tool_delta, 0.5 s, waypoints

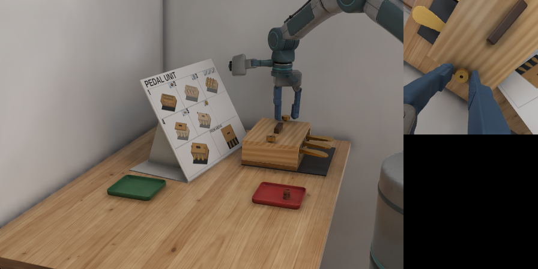R 262 464 1706, 2 100 0, -100 2 -6, 36. Base. Camera 561, 1 30 95, 100 -2 0

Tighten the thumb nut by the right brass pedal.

R515490499500500370500
